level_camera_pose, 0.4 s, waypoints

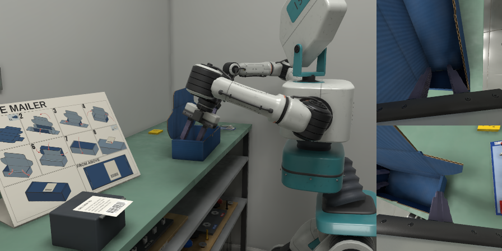R 87 302 1520, -40 89 -20, 19 30 94, 0. L -11 355 1269, -40 92 -1, 83 36 -42, 44. Base. Camera 1249, 0 20 98, 100 1 0
R522576630460589480519530594000 L497589567460592499583536458044 B500500500

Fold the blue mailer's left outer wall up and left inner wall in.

R522578631462590481519528594000 L497586569456590499582540459054
